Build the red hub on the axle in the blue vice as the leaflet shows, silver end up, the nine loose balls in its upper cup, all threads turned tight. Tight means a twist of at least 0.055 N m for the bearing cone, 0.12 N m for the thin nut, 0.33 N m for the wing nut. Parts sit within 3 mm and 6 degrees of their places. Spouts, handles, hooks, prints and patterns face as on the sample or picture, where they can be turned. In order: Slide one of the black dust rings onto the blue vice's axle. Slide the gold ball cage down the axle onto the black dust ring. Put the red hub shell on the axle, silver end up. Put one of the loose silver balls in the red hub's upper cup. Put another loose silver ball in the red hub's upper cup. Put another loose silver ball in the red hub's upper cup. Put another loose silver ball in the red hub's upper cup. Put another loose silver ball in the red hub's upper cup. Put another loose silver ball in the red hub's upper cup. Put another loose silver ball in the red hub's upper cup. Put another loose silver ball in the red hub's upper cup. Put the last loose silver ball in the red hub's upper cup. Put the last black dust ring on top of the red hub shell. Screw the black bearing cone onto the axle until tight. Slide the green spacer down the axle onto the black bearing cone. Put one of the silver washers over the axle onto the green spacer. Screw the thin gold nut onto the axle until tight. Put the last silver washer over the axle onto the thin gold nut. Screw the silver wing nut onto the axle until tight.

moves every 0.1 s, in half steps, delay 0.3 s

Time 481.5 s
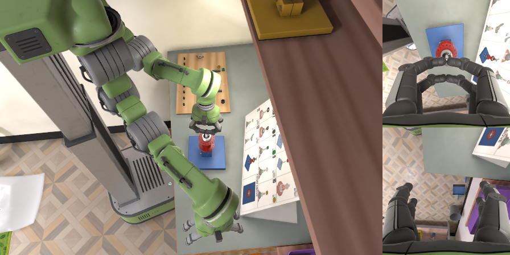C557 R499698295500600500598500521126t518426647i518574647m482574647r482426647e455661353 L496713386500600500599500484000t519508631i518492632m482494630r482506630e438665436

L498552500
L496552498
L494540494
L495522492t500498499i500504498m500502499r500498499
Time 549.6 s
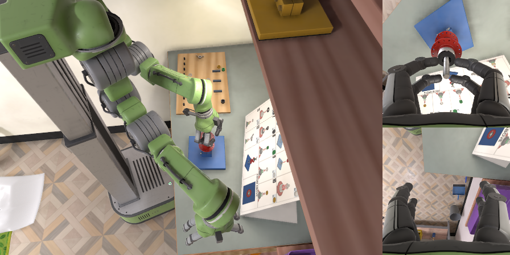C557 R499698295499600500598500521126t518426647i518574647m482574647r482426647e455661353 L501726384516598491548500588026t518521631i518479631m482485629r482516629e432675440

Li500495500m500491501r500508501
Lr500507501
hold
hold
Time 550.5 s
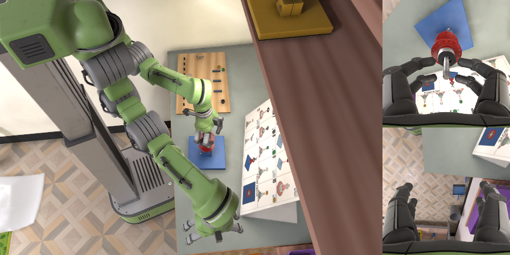C557 R499698295500600500598500521126t518426647i518574647m482574647r482426647e455661353 L500726384516598491548500588037t518527631i518474631m482474630r482525630e432675440

L498446502t500495500i500503500m500502501r500498501
L498430504502492500500t500496499i500502499m500501500r500499500
L499432514502480502500t500495499i500504498m500504499r500496499
L509458545502464504500t500498500i500504500m500504500r500497500
L516496579502448504500t500500499i500503499m500503499r500497499
L522524604502430506500t500500499i500503499m500503499r500497499
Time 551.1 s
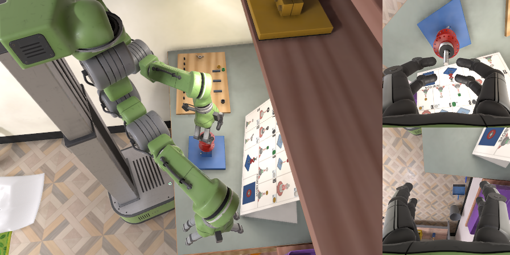C557 R499698295500600500598500521126t518426647i518574647m482574647r482426647e455661353 L501717385516598492546500589032t518524631i518475631m482475631r482525631e433671439

L526536616499414508500t500502500i500500501m500500501r500499500
L526548616499406508500t500499500i500503499m500503499r500497499
L524558610499400508500t500499501i500500501m500500501r500500501
L524568606497398508500t500498500i500502499m500502499r500498500
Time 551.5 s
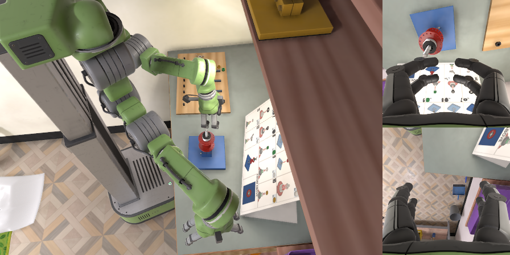C557 R499698295500600500598500521126t518426647i518574647m482574647r482426647e455661353 L504714399515599498511500599027t518522630i518479630m482479630r482521630e433669445

L523572602495398508500t500499501i500499501m500499501r500501501
L522576604494400506500
L523578602494406504500
L519582600494416502500
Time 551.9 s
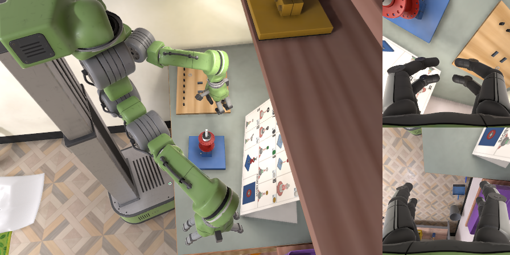C557 R499698295500600500598500521126t518426647i518574647m482574647r482426647e455661353 L510726423507600505442500581026t518521630i518480630m482480630r482520630e436671453

L519578594494428500500
L513562573496452498500
L510542549498474498500
L502522522500490498500
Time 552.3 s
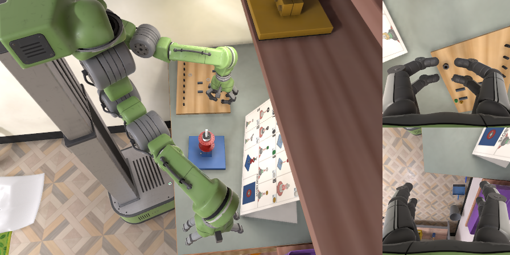C557 R499698295500600500598500521126t518426647i518574647m482574647r482426647e455661353 L514744445499600502403499525026t518521631i518479630m482479631r482520630e440674462

hold
L498498500
hold
L498500502
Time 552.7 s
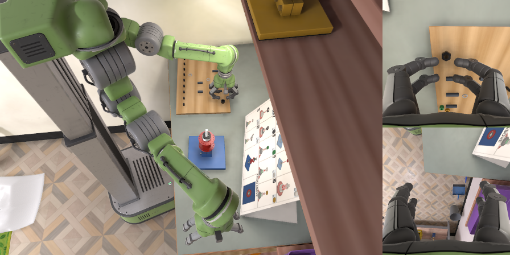C557 R499698295500600500598500521126t518426647i518574647m482574647r482426647e455661352 L517754456499600500400499501026t518521631i518479630m482479631r482521630e442676467

L498514502
L498528500500502500500t500497500i500503500m500503500r500498500
L498530500t500495500i500505500m500505500r500495500
L498522500
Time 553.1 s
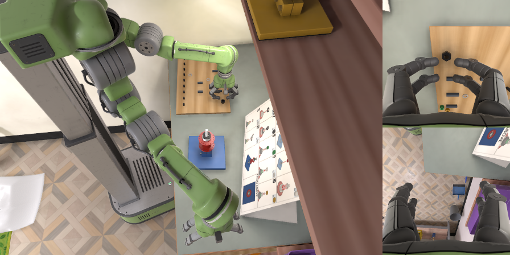C557 R499698295500600500598500521126t518426647i518574647m482574647r482426647e455661353 L517754456500600500400500501026t518521631i518479630m482479631r482521630e442676467

Lt500496500i500505500m500505500r500495500
Li500505500m500505500r500495500
L498500502t500501499i500501499m500501499r500499499
L498500502t501499498i500505497m500504498r500496498
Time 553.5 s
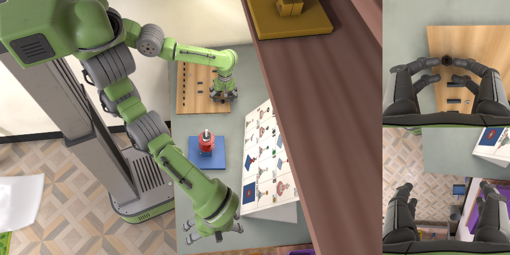C557 R499698295500600500598500521126t518426647i518574647m482574647r482426647e455661353 L517759456500600500400500502019t518518631i518482630m482482631r482518630e443677466

Lt501496496i500508495m500507495r500494496
Lt500494497i500509496m500508496r500492496
L498496500t500493497i500510496m500508497r500492497
L494482494t500493497
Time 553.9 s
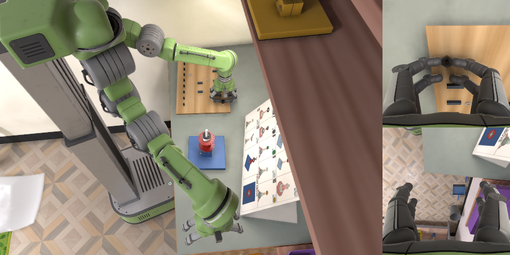C557 R499698295500600500598500521126t518426647i518574647m482574647r482426647e455661353 L517760456500600500400500501016t518517630i518485630m482487630r482514630e443678466

L489462483500498498500t500492497i500510496
L481440462500484500500e477496488
L470422440500468500500e475490480
L464418423500454500500
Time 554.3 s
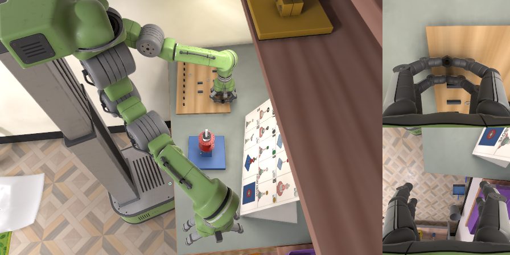C557 R499698295500600500598500521126t518426647i518574647m482574647r482426647e455661353 L517759456500600500400500502013t519516630i518486630m482494627r482507627e442677466

L460420413500444500500
L457426407498436502500t500494497m500502499r500498499
L455428404498432502500i500509496m500501500
L453434400500430502500t500495497r500499500
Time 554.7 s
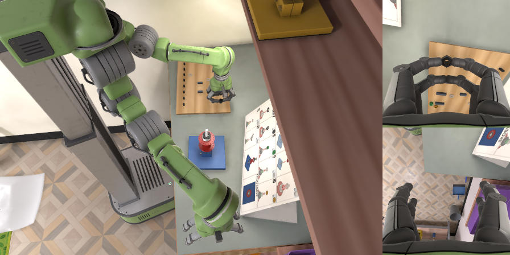C557 R499698295500600500598500521126t518426647i518574647m482574647r482426647e455660353 L512744444501600500402501481013t518515630i518486630m482494627r482507627e436675462

L453436398500430502500
L453440398498432502500m500501500
L453444398498436500500t500495498r500499500
L451448396500442500500i501508497
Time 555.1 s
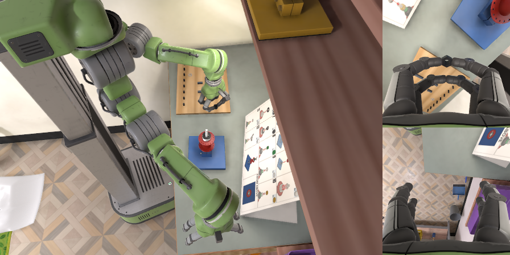C557 R499698295500600500598500521126t518426647i518574647m482574647r482426647e455661353 L504731427501600500418501443013t518515631i518486630m482494627r482507627e432667456

L453452402500450502500e500472452
L464464423498466502500i501507497m500500499r500500499e503486460
L474478448498482500500t500496498i501507497e502488472
L486488475i501507497m500499500r500501500e501490484
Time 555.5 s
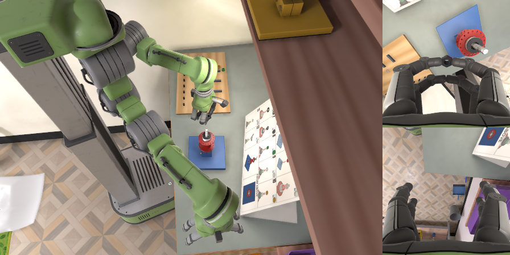C557 R499698295500600500598500521126t518426647i518574647m482574647r482426647e455661353 L493717402501600501459501409014t518515631i518486631m482493628r482507628e430658447

Li501507496e502496494
L498498502t500495497i501508496m500501500r500499500
L498498502t500494497i501509495m500502499r500498499
L500500500i501509496
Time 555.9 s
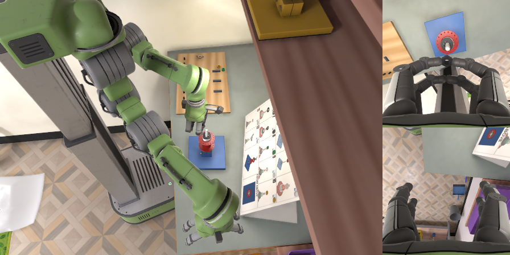C557 R499698295500600500598500521126t518426647i518574647m482574647r482426647e455661353 L488712389500600501474501403014t518516631i518486631m482493627r482508627e430655441

L510502497i501509495
L521504493i501509495
L516506495t500495497i501509496
L508508499
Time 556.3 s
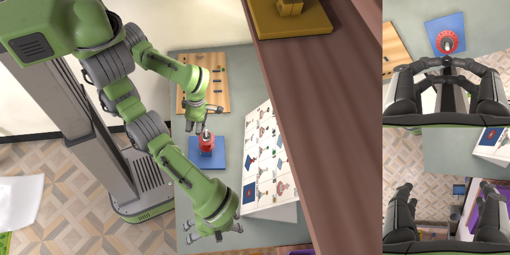C557 R499698295500600500598500521126t518426647i518574647m482574647r482426647e455661353 L488712389500600500474500403014t518515631i518486631m482493627r482507628e430655440

L500512502i501508496
L498518502
L496532502
L496546500i501508496
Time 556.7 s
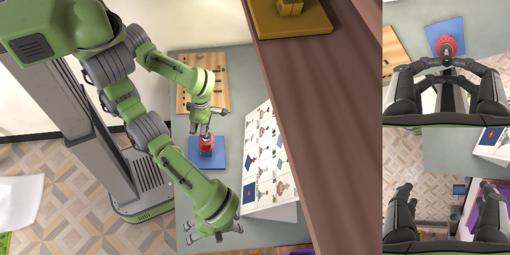C557 R499698295500600500598500521126t518426647i518574647m482574647r482426647e455661353 L492714388500600500474500403014t518516631i518486630m482493627r482507627e433655439

L496548502i501509496
L498538502i501509496
L498520502i501509496
Li501508496
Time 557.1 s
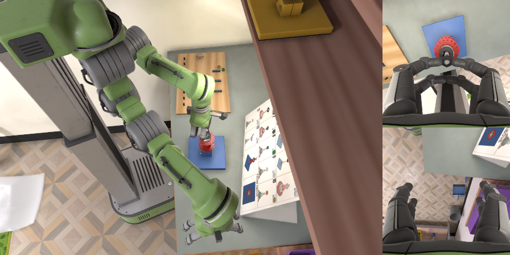C557 R499698295500600500598500521126t518426647i518574647m482574647r482426647e455661353 L492721388500600500474500403014t518515631i518486631m482493627r482507627e433658439

Li501509496
Lt500494497i502509495
Li502509495
Li502509495
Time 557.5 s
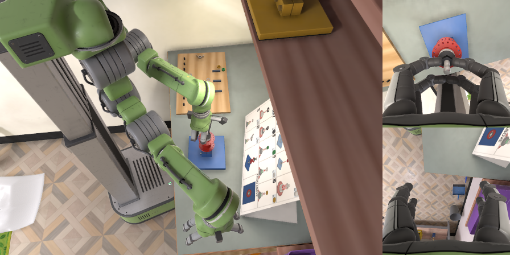C557 R499698295500600500598500521126t518426647i518574647m482574647r482426647e455661353 L492726388500600500474500403014t518515631i518486631m482493627r482507627e433660439

Li502509495
L496496500i502509495
Li502509495
Li502509495
Li502509495
Li502509495
L498496504500514500500i502509496
Re502498498 L499498508500538500500t500495498i502509496e502512502
L501498510500568500500i502509496
L505498512500596500500i502509496m500501500
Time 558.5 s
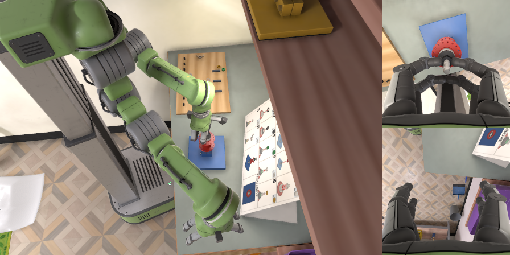C557 R499698295500600500598500521126t518426647i518574647m482574647r482426647e455661353 L492726388500600500474500403014t518515631i518486631m482493627r482507627e433660439

L509498513500612500500t500496498i502509496r500499500
L513498511500616500500i502509495
L514498507500616500500i502508496m500499500r500500501
L516498503500618498500i502508496
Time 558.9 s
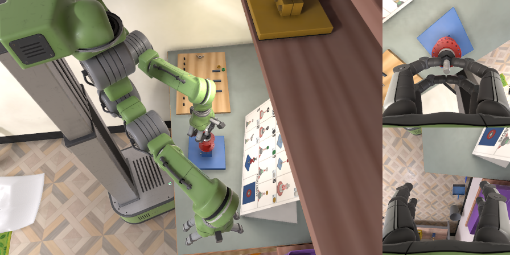C557 R499698295500600500598500521126t518426647i518574647m482574647r482426647e455660353 L493726389500600500442500419014t518515631i518485631m482493627r482507627e434663440

L514498499500618498500t500497498i502507496r500501500
L514498495500618500500i502507496
L513498491500618500500i502508496
L511498489500616500500t500496498i502509496m500501500r500499500
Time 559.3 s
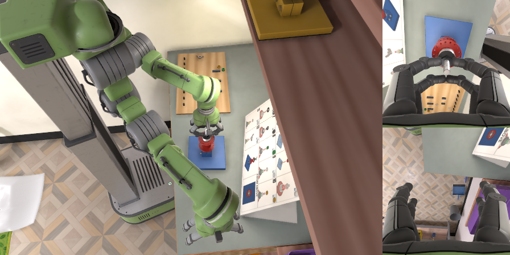C557 R499698295500600500598500521126t518426647i518574647m482574647r482426647e455660353 L496726391500600500400500490014t518515631i518486631m482493628r482507628e436665439

L507498486500616500500t500494497i502510495m500503499r500497499
L503498484500618500500i502510494r500496498
L499498484500618500500i502510494r500497498
L495498484498616500500i502509495r500498499
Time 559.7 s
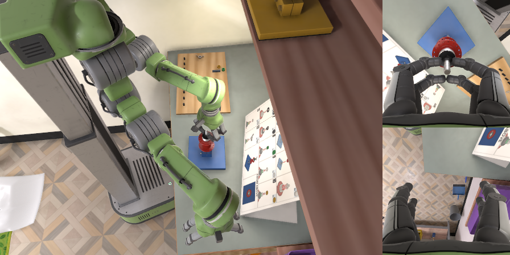C557 R499698295500600500598500521126t518426647i518574647m482574647r482426647e455660353 L500726389500600500436500577014t518516631i518486631m482492628r482508628e439666437

L491498483498616500500t500495497i503509495m500501499r500499499
L487496485500616498500i503508496m500501500
L485498487500618498500i503508496r500500499
L483498491500618500500i503508496
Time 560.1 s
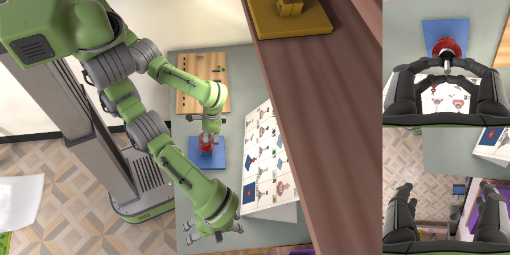C557 R499698295500600500598500521126t518426647i518574647m482574647r482426647e455660353 L501726386500600500517500599013t518516631i518486630m482493627r482507628e441667435

L480498495500618500500t500495498i503508496
L478498496500616500500i503508496r500499500
L478498500500616500500i503508496
L480498505500616500500i503508495
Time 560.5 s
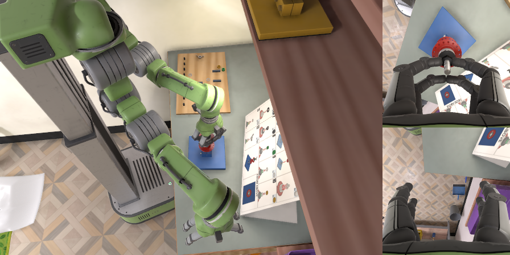C557 R499698295500600500598500521126t518426647i518574647m482574647r482426647e455660353 L499726383500600500586500551014t518516631i518486631m482493628r482507627e440670433

L481498509500616500500i503508495
L483498513500616500500i503508496
L485498513500604500500t500497499i502504498m500500499
L489498511500580500500t500501500i500501500m500501500r500500499
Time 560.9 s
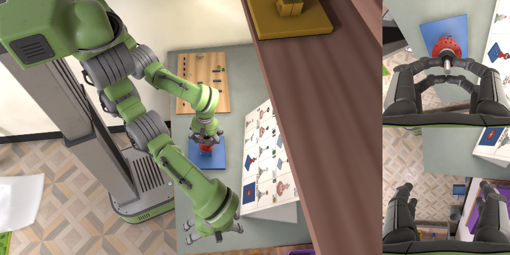C557 R499698295500600500598500521126t518426647i518574647m482574647r482426647e455660353 L495726382500600500595500467014t518516631i518486631m482493628r482507628e437673434

L493498508502550500500i500499500m500499500r500501500
L496496504t500502500i500499500m500498500r500502500
L498496498500492500500t500502499i500498499m500497500r500503500
L500496496500472500500t500503499i500497499m500496500r500504500
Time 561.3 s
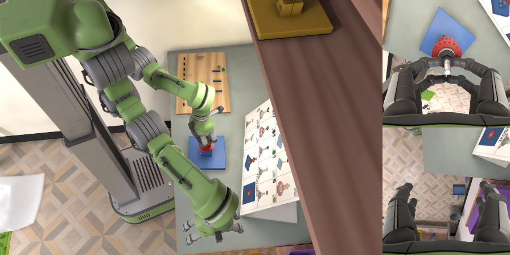C557 R499698295500600500598500521126t518426647i518574647m482574647r482426647e455660353 L492726385500600499548500412015t518516631i518486631m482493628r482507628e435677436

L504496494500444500500t500505499i500493499m500490501r500510501
L507498490500414500500t500503500i500494500m500490502r500509502
L509500491500396500500t500501500i500497500m500491502r500508502
L511498493500392498500t500499500m500495502r500504502
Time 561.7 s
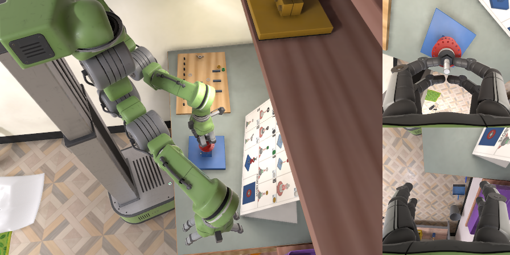C557 R499698295500600500598500521126t518426647i518574647m482574647r482426647e455660353 L492726384500600500548500412020t518519631i518483631m482491628r482510628e436676435

L514498497500390498500i500501500
L514498501500390498500r500501501
L514498503498390500500
L514498505498390500500r500501500
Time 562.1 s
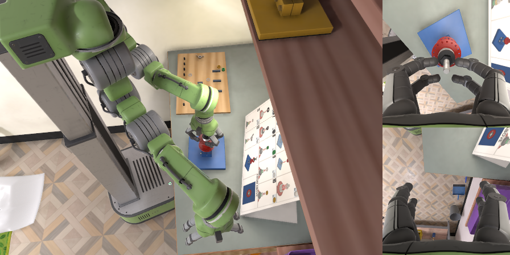C557 R499698295500600500598500521126t518426647i518574647m482574647r482426647e455660353 L495726382500600500593500464027t518522631i518478630m482481630r482519630e438672434

L511498509500390500500
L511498513500390500500
L507500515500390500500
L505498516500390498500
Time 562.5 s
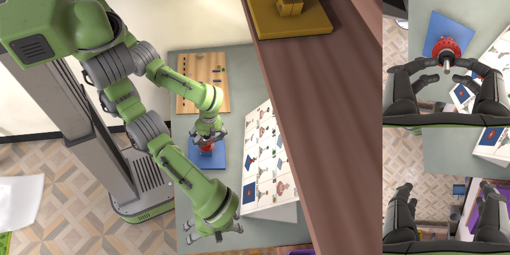C557 R499698295500600500598500521126t518426647i518574647m482574647r482426647e455660353 L498726383500600500590500543026t518521631i518479630m482480630r482520630e440668433

L501498518500390498500
L499498518500390500500
L495498518500390500500
L491500517500390500500
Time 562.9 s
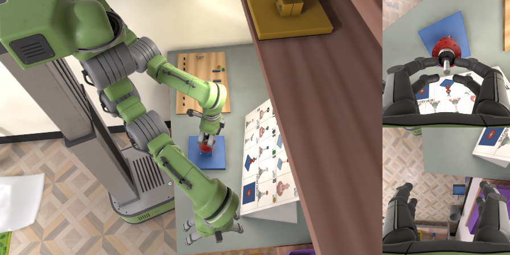C557 R499698295500600500598500521126t518426647i518574647m482574647r482426647e455660353 L501726385500600500530500595026t518521631i518479630m482480630r482521630e441665434

L489500517500390500500
L487498513500388500500
L483498511500390500500
L481498509500390500500
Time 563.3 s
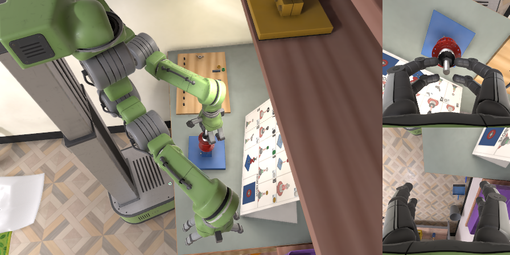C557 R499698295500600500598500521126t518426647i518574647m482574647r482426647e455660353 L500726389500600500452500588026t518521631i518479630m482480630r482521630e439663437

L480500505500390500500
L480498501500390500500
L480498499500390500500
L480500497500390500500
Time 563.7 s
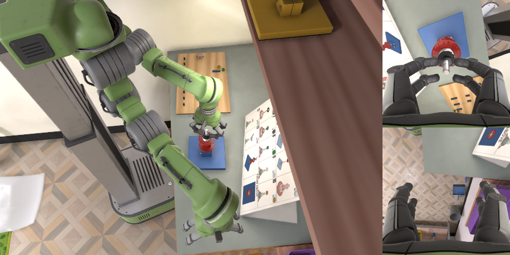C557 R499698295500600500598500521126t518426647i518574647m482574647r482426647e455660353 L497726391500600500403500525026t518521631i518479630m482480630r482521630e437660439

L484500493500404498500t500494500i500505500m500505500r500495500
L490498493500430498500t500490500i500510500r500490500
L492498495500458500500t500495500i500507500m500505500r500495500
L496498500500482500500t500501500i500502500m500505500r500495500
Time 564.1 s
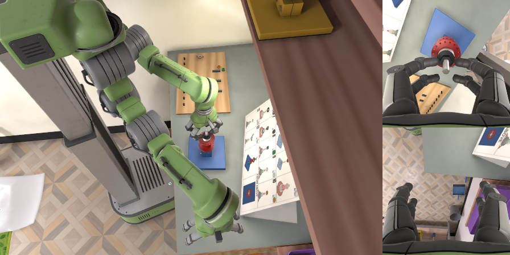C557 R499698295500600500598500521126t518426647i518574647m482574647r482426647e455660353 L494726391500600500415500447026t518521631i518479630m482480630r482521630e434656440

Lt500504499i500499499m500505500r500497500
Lt500500499i500504498m500502499r500497499
Lt500495497i500510495m500506496r500492496
L498498502500514500500t500491496i500515493m500510493r500488493e502508500
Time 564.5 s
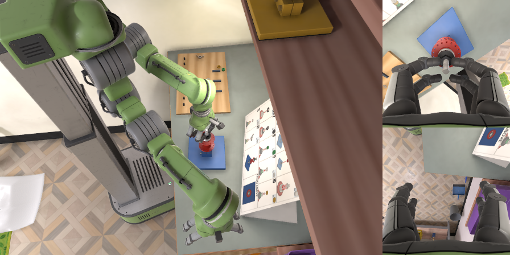C557 R499698295500600500598500521126t518426647i518574647m482574647r482426647e455660353 L493726389500600500439500421015t518515631i518484631m482485631r482514631e434655439

L502498504500540500500t500491495i500515492m500510493r500489493
L506498506500570500500t500490496i500516492m500509496r500491496
L509496509500598500500i500516492
L512496507500612500500
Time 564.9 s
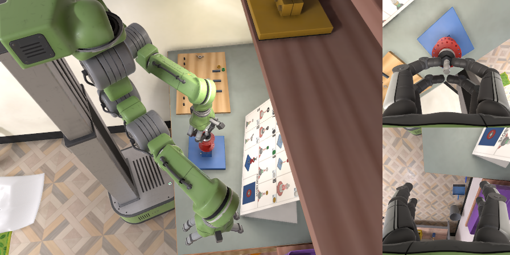C557 R499698295500600500598500521126t518426647i518574647m482574647r482426647e455660353 L493726390500600500437500423014t518515630i518485630m482492627r482507627e434655439

L514498503500616500500t500491495
L514498499500618500500m500507496
L514498495500618500500t500492495i500515492m500506496r500494496
L513498491500618500500t500493496m500506497r500495497
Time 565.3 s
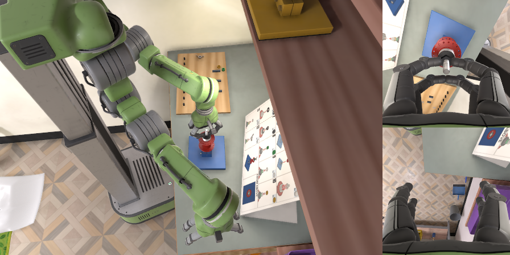C557 R499698295500600500598500521126t518426647i518574647m482574647r482426647e455660353 L495726391500600500403500477013t518514630i518485631m482493627r482505628e435658439

L511498489498618500500i500514493m500505497
L507498486498618500500
L503498484500618498500t500493496i500513493r500496497
L499498482500618498500
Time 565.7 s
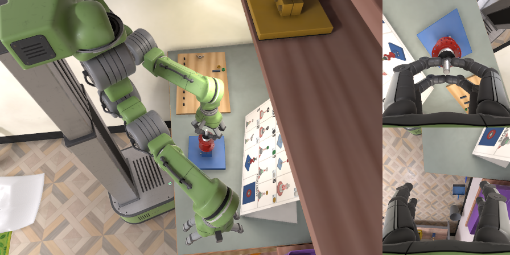C557 R499698295500600500598500521126t518426647i518574647m482574647r482426647e455660353 L499726390500600500419499559013t518514630i518486631m482493628r482505628e438660438

L495498484500618500500
L491498483500618500500
L489498485500618500500
L485498487500618500500
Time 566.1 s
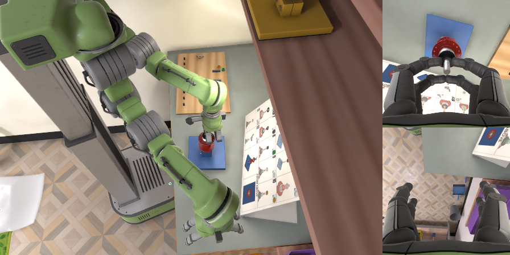C557 R499698295500600500598500521126t518426647i518574647m482574647r482426647e455660353 L501726387500600500493500600013t519515631i518486631m482493627r482505628e440662435

L483498491500618500500
L480498495500618500500
L478498496500618500500
L478498500500618500500
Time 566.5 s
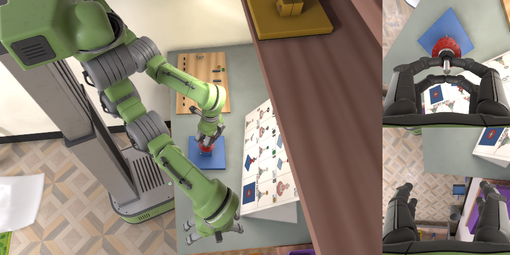C557 R499698295500600500598500521126t518426647i518574647m482574647r482426647e455660353 L499726383500600500572500569013t519515631i518486631m482493627r482506627e440664433

L480498505500618500500
L479498509500618500500
L481498511500616500500
L485498511500604500500t500496498i500507497m500503499r500497499
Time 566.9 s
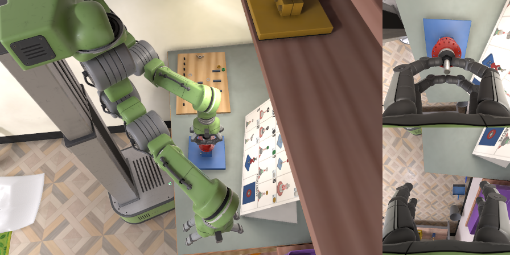C557 R499698295500600500598500521126t518426647i518574647m482574647r482426647e455660353 L496726382500600500599500490013t519515631i518486631m482493627r482506627e438669433

L489498511500582500500t500499500i500501500m500501500r500499500
L493498508500552500500t500501500i500499500m500499500r500501500
L496498504t500502500i500499500m500498500r500502500
L498498500500492500500t500502499i500498499m500497499r500503499
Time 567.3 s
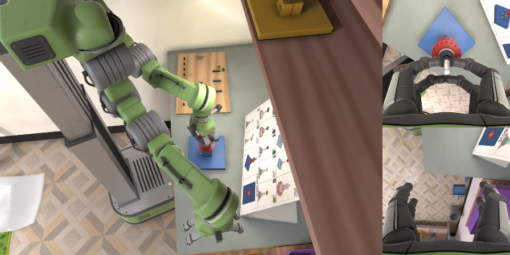C557 R499698295500600500598500521126t518426647i518574647m482574647r482426647e455660353 L493726384500600500559500419013t519515631i518486631m482493627r482506628e435673435

L500498496500470500500t500503500i500498500m500497500r500503500
L502498494500444500500t500506499i500493499m500490501r500511501
L507498492500414500500t500503500i500494499m500490502r500511502
L509498491500396500500i500497499m500492502r500510502
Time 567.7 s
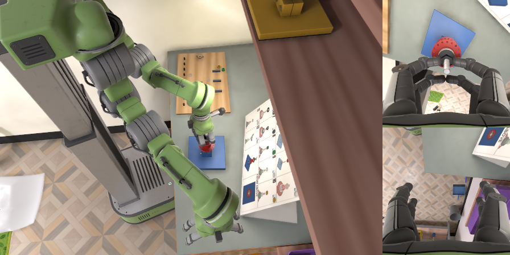C557 R499698295500600500598500521126t518426647i518574647m482574647r482426647e455660353 L492726385500600500542500409018t519517631i518484632m482491628r482507628e435674436

L513496493500392500500m500495502
L514498497500390500500i500501500r500503501
L514498499500390498500i500501500
L514498503500390498500r500501501
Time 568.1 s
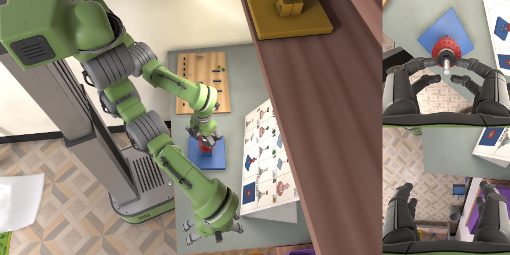C557 R499698295500600500598500521126t518426647i518574647m482574647r482426647e455660353 L494726383500600500584500446028t519521630i518478631m482482629r482518629e437670434

L514498505498390500500
L511498509498390500500
L509500513500388500500
L507498515500390500500
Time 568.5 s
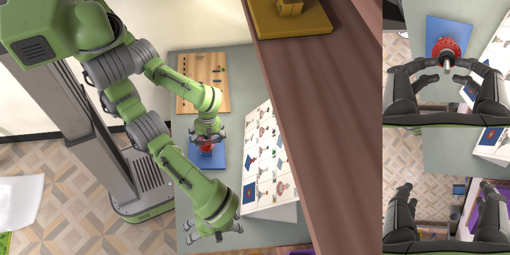C557 R499698295500600500598500521126t518426647i518574647m482574647r482426647e455660353 L497726382500600501597500524026t519521631i518479630m482480630r482520630e439665433

L505498516500390500500
L501500518500390500500
L499498518500390498500
L495498518500390500500
